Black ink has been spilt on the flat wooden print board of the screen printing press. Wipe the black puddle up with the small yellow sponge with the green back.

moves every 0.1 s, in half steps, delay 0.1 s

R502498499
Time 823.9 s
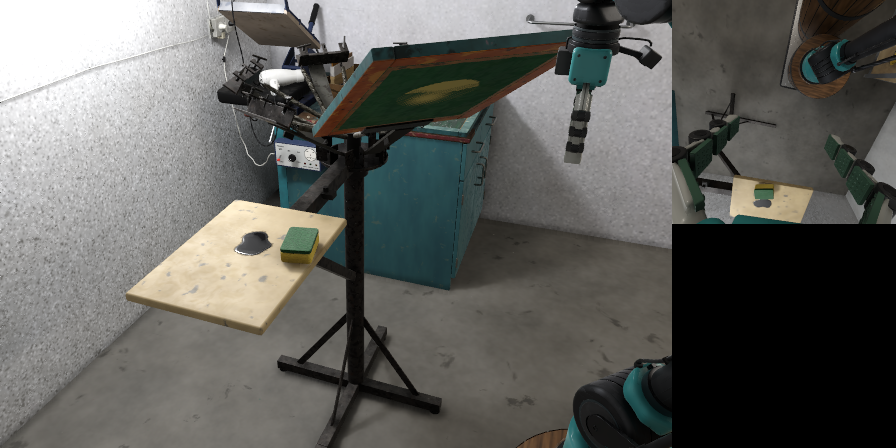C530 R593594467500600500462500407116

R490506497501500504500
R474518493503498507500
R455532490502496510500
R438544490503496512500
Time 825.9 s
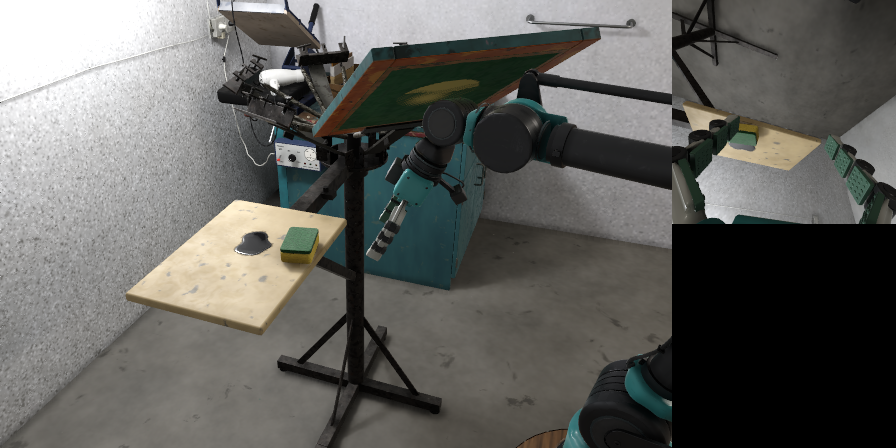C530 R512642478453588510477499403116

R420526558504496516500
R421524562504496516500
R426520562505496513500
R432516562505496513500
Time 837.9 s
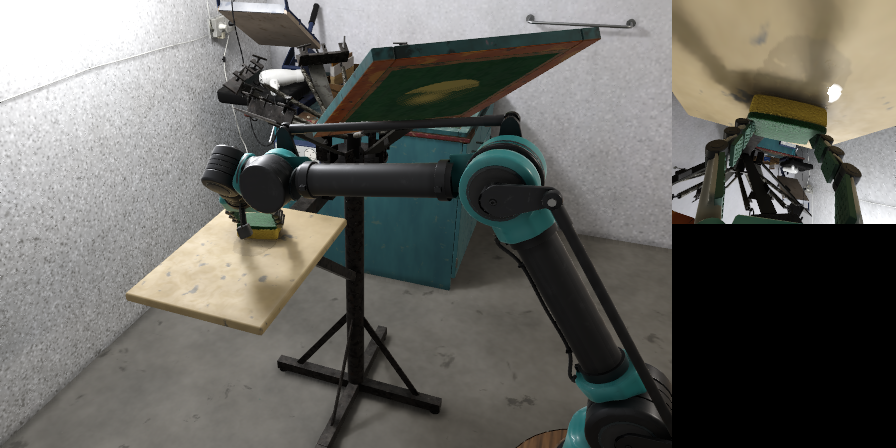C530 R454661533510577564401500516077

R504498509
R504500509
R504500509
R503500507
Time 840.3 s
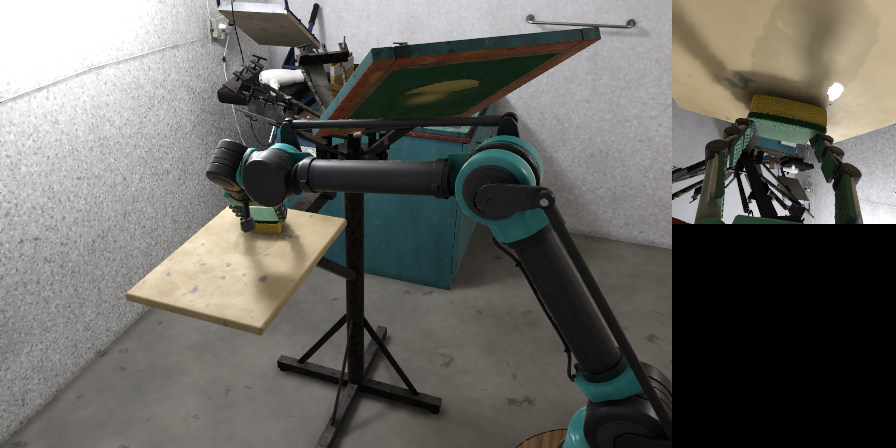C530 R455661539510577564401500515077

hold
hold
hold
hold
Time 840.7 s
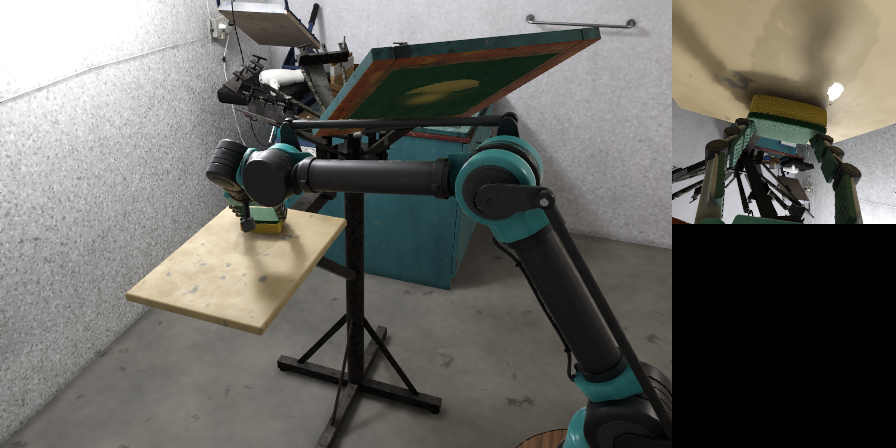C530 R455661539510577564401500515077

hold
hold
hold
hold
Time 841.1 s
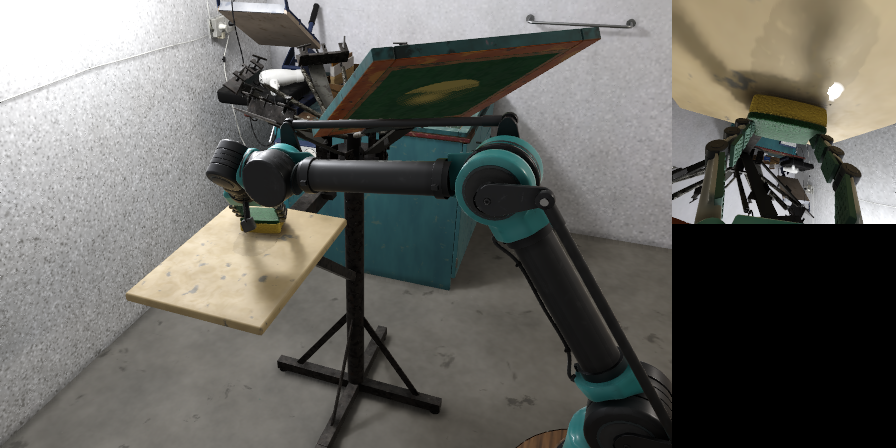C530 R455661539510577564401500515077

hold
hold
hold
hold
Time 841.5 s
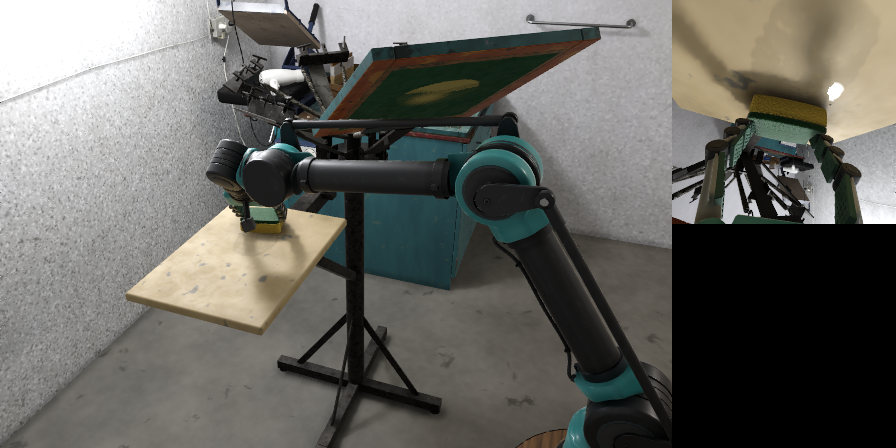C530 R455661539510577564401500515077

R503492501
R502486499500496500500
R502480495500486500500
R503474492500476500500
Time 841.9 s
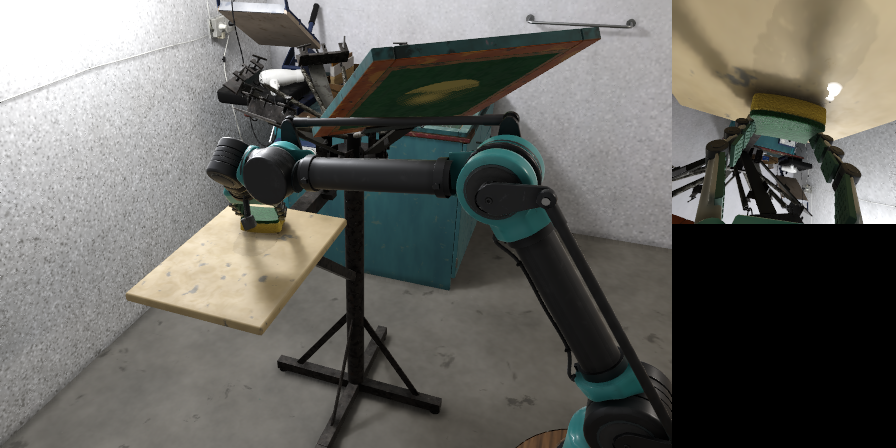C530 R455659539507577564401500511077

R506472489500472500500
R510472483501470502500
R514474477501468502500
R519476473500466500500
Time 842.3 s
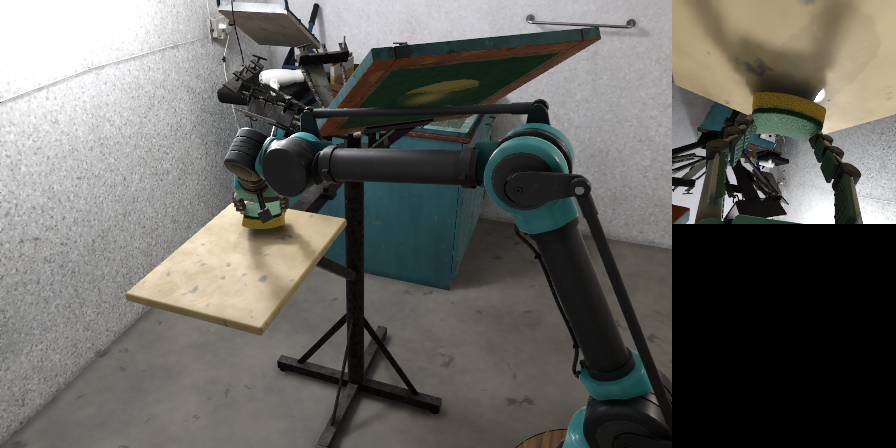C530 R457654536492577564401500488077

R523482471500464500500
R527488470500464500500
R528492467500464500500
R528494467500464500500
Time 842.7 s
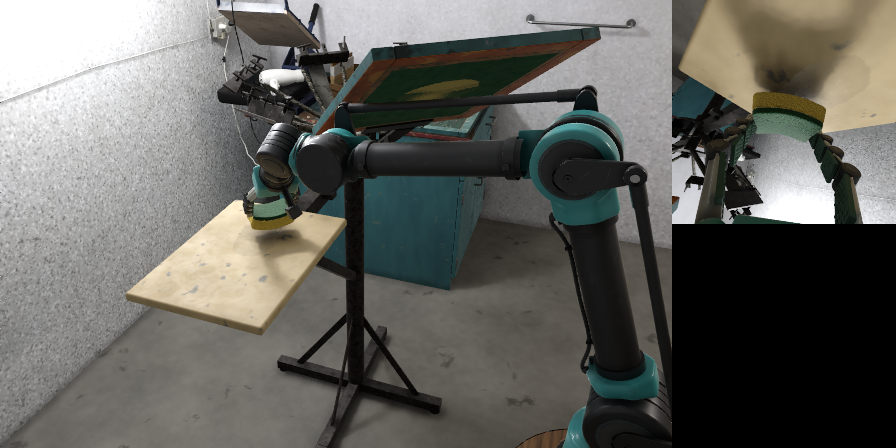C530 R462652529475577559408500461077

R526494468500462500500
R526494468500462500500
R528496467500464500500
R527500465500462500500
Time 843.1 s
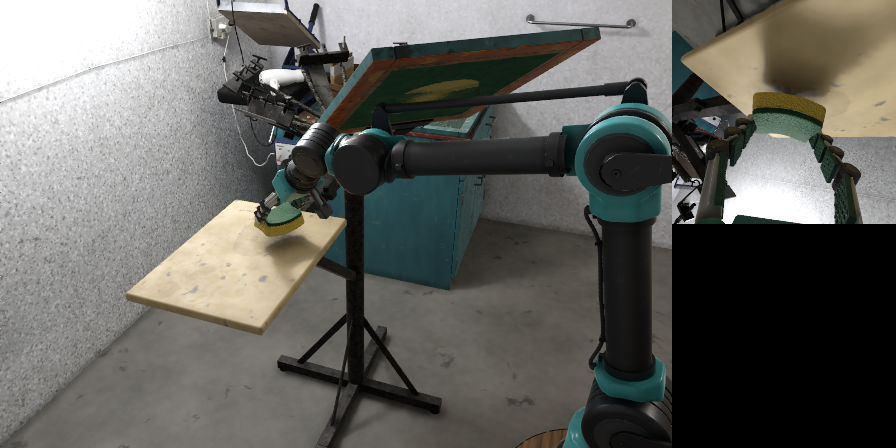C530 R468651523459576550423501436077

R523502467498462501500
R522504470498464501500
R519510473500464500500
R518516475500464500500
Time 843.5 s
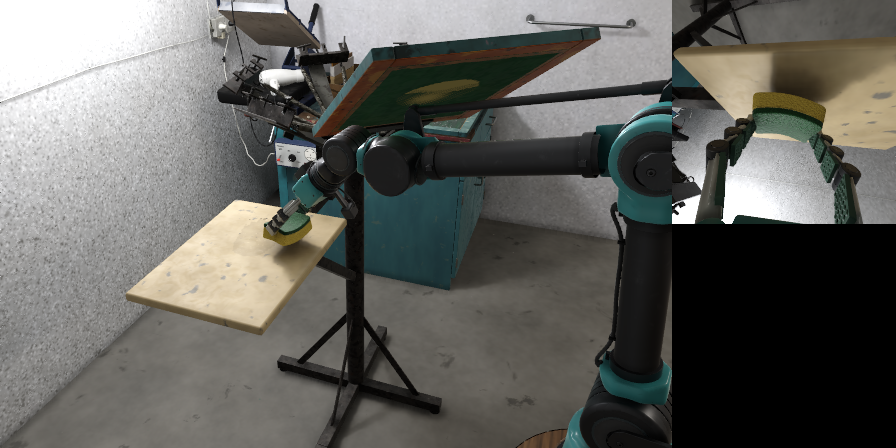C530 R473653516446576536444500417077

R513516480499466498500
R509514486499466498500
R506512489500468500500
R505512491500470500500
